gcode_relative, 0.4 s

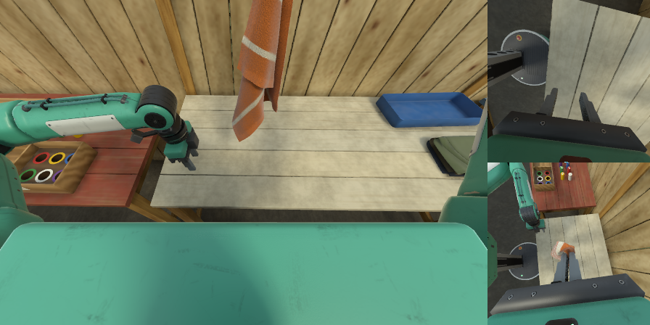R 554 -74 1449, 15 50 -86, 99 -1 17, 4. L 408 164 996, 0 -9 -100, 100 0 0, 44. Base. Head 0 58. Camera 125 1 1438, 53 0 -85, 0 -100 0

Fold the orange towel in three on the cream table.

T1 G91 G1 X-0.5 Y0.5 Z-0.9 A0.0 B0.0 C0.0 S0.0
